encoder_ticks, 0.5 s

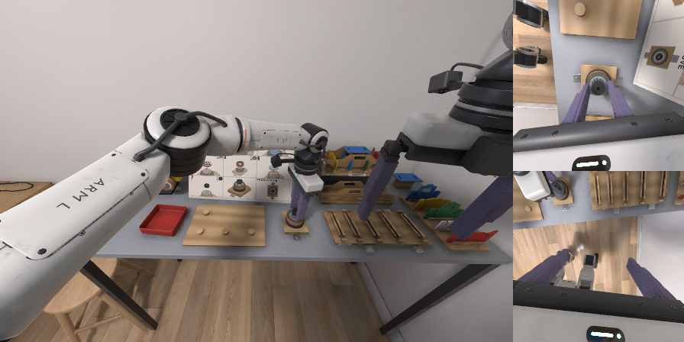R joints 126 41 -100 104 -60 97 -118, 404 -173 271, 0 0 -100, 0 -100 0, 128. L joints 101 -4 -117 49 -63 77 164, 568 -2 68, 0 0 -100, 89 45 0, 40. Torso joints 354. Base. Camera 155 23 500, 79 22 -57, 27 -96 0
3483,2511,910,3227,1362,3155,711,128,3194,2001,712,2605,1331,2922,3916,40,354,0,0,2048

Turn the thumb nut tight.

3483,2511,910,3227,1362,3154,711,128,3193,2002,713,2605,1330,2922,3911,23,354,0,0,2048
